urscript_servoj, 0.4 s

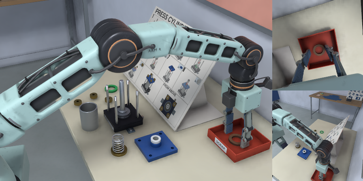R joints -10 57 0 52 1 65 -3, 708 123 827, 9 3 -100, 23 -97 0, 62. Torso joints 245. Base. Camera 256 -566 1474, 17 83 -54, 98 -21 -1
servoj([-0.1766, 0.9944, -0.0004, 0.9109, 0.0097, 1.1384, -0.0598])
rq_move(141)
set_torso([0.245])
set_base([0.000, 0.000, 0.0000])

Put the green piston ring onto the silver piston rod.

servoj([-0.1764, 0.9809, -0.0002, 0.9002, 0.0095, 1.1619, -0.0595])
